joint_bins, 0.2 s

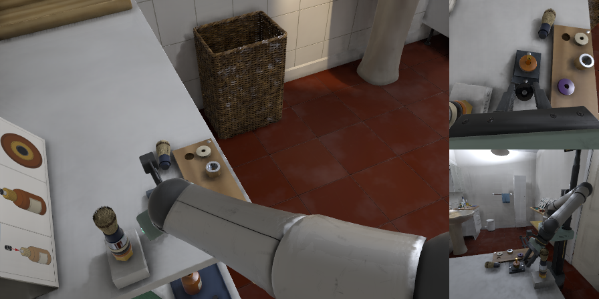R joints -103 59 -59 99 -141 -28 24, 405 488 35, 55 4 -83, 20 -98 9, 34. Torso joints 505. Camera -20 505 636, 65 -22 -73, -39 -92 -6

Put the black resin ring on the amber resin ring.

151 112 135 112 132 102 90 0 129
